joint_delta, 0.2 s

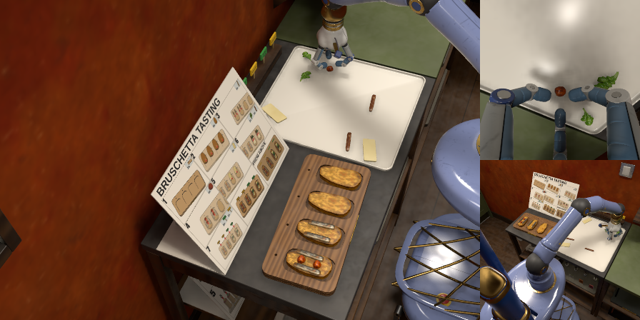R joints 14 54 -11 71 10 56 -27, 603 -200 31, 0 0 -100, 100 1 0, 31, tips 0 -23 133, 20 11 132, -20 12 132. Torso joints 505. Base. Camera 186 1116 1309, 31 -54 -78, -90 -43 -7

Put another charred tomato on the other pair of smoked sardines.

R501523503502503473502501t500500500i500500500m500500500
